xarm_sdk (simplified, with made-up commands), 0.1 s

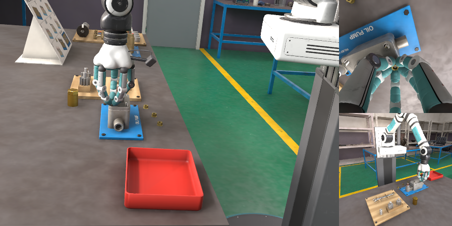R 566 203 91, 0 0 -100, 89 46 0, 11, tips 0 -14 146, 12 -4 147, 7 10 146, -8 11 146, -14 -4 146. Camera 346 1198 441, 6 -94 -35, -99 -10 9
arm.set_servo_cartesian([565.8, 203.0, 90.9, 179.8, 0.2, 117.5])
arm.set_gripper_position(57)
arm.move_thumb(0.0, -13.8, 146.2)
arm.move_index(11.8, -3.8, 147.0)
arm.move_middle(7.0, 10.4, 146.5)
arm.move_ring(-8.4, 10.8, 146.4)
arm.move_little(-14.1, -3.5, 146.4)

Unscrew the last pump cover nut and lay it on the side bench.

arm.set_servo_cartesian([566.1, 202.9, 90.6, 179.8, 0.2, 117.5])
arm.set_gripper_position(0)
arm.move_thumb(0.0, -5.2, 142.6)
arm.move_index(3.7, -1.2, 140.9)
arm.move_middle(1.9, 2.4, 141.1)
arm.move_ring(-2.3, 2.5, 141.0)
arm.move_little(-2.4, -0.7, 140.7)
